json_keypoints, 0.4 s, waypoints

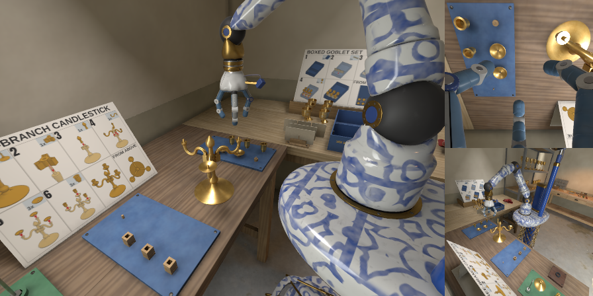R 482 -74 1011, 0 0 -100, 33 94 0, 72, tips 0 -44 147, 38 22 147, -38 22 147. Base. Camera 65 452 1274, 58 -64 -50, -76 -65 -5
{"arm": {"points": [482.3, -74.4, 1131.2, 467.4, -117.7, 1011.2, 497.6, -31.2, 1011.2], "thumb": [0.0, -43.9, 146.8], "index": [38.0, 22.0, 146.8], "middle": [-37.7, 21.8, 146.7]}, "base": [0.0, 0.0, 0.000]}

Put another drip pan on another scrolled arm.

{"arm": {"points": [505.8, -131.3, 1060.6, 491.5, -175.8, 940.8, 521.9, -88.9, 940.3], "thumb": [0.0, -44.0, 147.0], "index": [38.4, 22.4, 146.7], "middle": [-38.0, 21.9, 146.8]}, "base": [0.0, -0.1, 0.000]}
